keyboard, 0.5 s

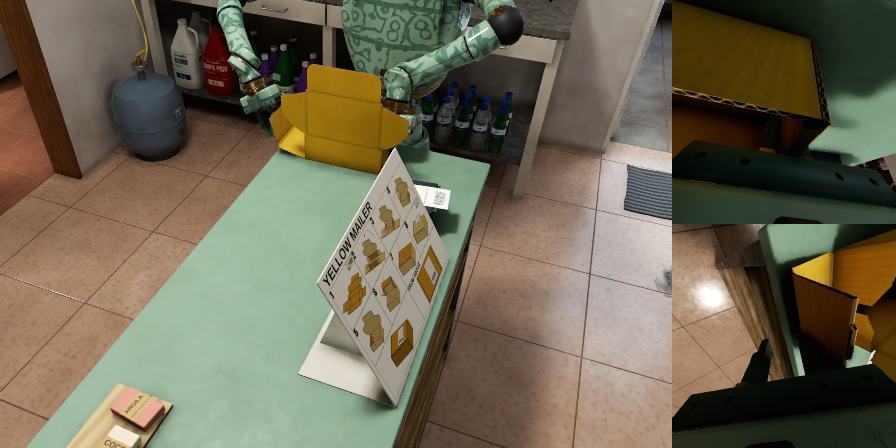R -167 920 1493, 39 85 -36, 81 -50 -30, 36. L 149 921 1367, -15 90 -41, 94 0 -35, 9. Base. Camera 950, 1 65 76, 100 -1 0

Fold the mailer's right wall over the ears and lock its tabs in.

R> d60 r45 s22 k4 l12 z14 L> x9
